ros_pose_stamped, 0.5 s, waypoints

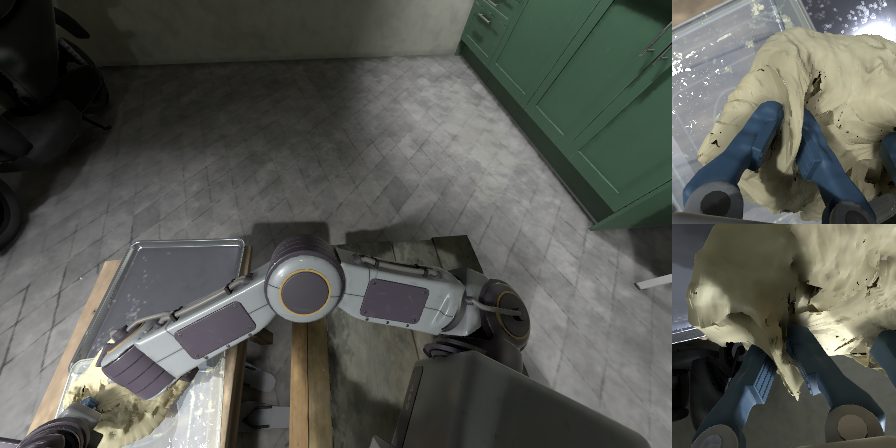R 543 88 133, 57 27 -78, -45 89 -2, 3. L 547 180 138, 59 -4 -81, -8 -100 -1, 3. Base. Camera 191 -62 642, 25 -48 -84, -89 -46 0
right_pose: {position: {x: 0.5434, y: 0.0877, z: 0.1334}, orientation: {x: -0.223, y: 0.916, z: 0.069, w: 0.325}}
right_gripper: {position: 0.0030}
left_pose: {position: {x: 0.5469, y: 0.1797, z: 0.1379}, orientation: {x: 0.949, y: -0.042, z: 0.312, w: 0.008}}
left_gripper: {position: 0.0025}
base: {forward: 0.0000, left: 0.0000, turn_left: 0.000}

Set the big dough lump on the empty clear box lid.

right_pose: {position: {x: 0.5148, y: 0.1532, z: 0.1220}, orientation: {x: -0.258, y: 0.902, z: 0.089, w: 0.335}}
right_gripper: {position: 0.0000}
left_pose: {position: {x: 0.5096, y: 0.2460, z: 0.1286}, orientation: {x: 0.952, y: -0.004, z: 0.307, w: -0.001}}
left_gripper: {position: 0.0000}
base: {forward: -0.0001, left: -0.0002, turn_left: 0.000}
